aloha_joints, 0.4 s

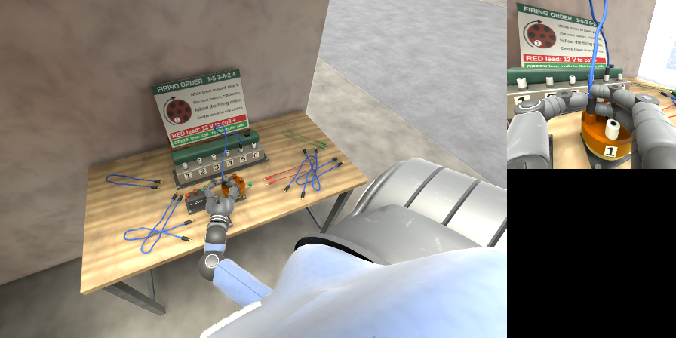R joints -14 0 -19 108 57 -1 83, 655 -316 126, 77 -63 -3, -63 -78 0, 5, tips 0 -16 158, 15 7 160, -15 16 159. Torso joints 938. Base. Head -38 50. Camera 111 -50 900, 51 -40 -76, -62 -78 0
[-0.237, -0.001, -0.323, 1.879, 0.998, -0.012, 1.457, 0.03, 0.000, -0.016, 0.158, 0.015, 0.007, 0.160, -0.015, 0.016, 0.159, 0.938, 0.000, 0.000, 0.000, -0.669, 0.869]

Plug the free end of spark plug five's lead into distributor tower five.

[-0.238, -0.001, -0.325, 1.884, 0.999, -0.010, 1.448, 0.00, 0.000, 0.001, 0.149, 0.015, -0.007, 0.152, -0.015, 0.002, 0.153, 0.938, 0.000, 0.000, 0.000, -0.669, 0.869]
